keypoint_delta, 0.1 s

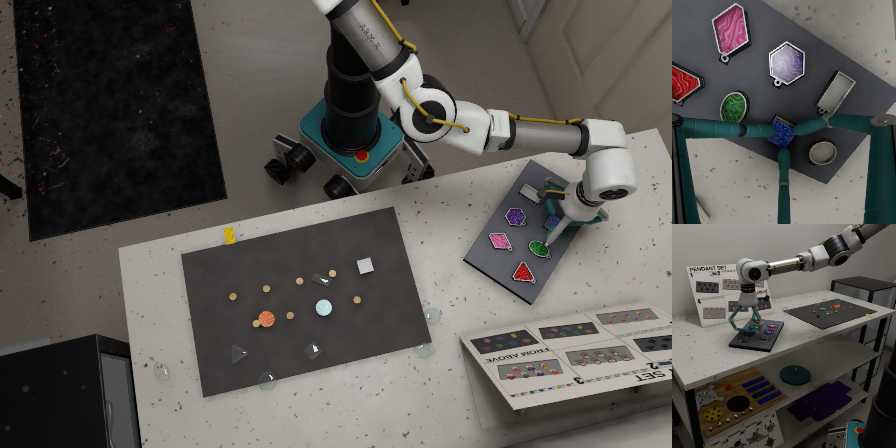R 489 1234 395, 0 100 0, 60 0 80, 31, tips 0 -21 166, 19 11 168, -20 11 167. Base. Camera 1242, -1 95 31, 100 1 0

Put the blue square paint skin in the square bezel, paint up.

R500502501508500511490500488t500506498i492496497m509496496 B500500500
